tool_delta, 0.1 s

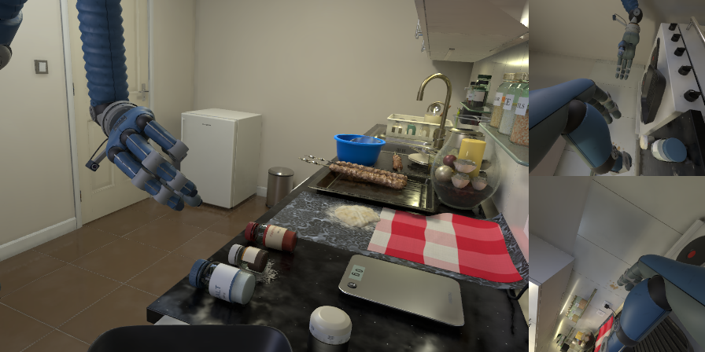R -133 185 203, 49 -7 87, 87 -2 -49, 154, tips 26 -17 196, 37 167 199, 7 168 200, -22 168 194. L -125 231 627, 81 52 -25, 2 40 92, 85, tips 27 -19 198, 41 -130 200, 11 -131 199, -18 -65 106. Camera 401, 2 28 96, 100 -8 0

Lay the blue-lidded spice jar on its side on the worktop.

R500501500500500500500t500500500m500500500 L499500499500500499501t500500500i500500500m500500500r500500499
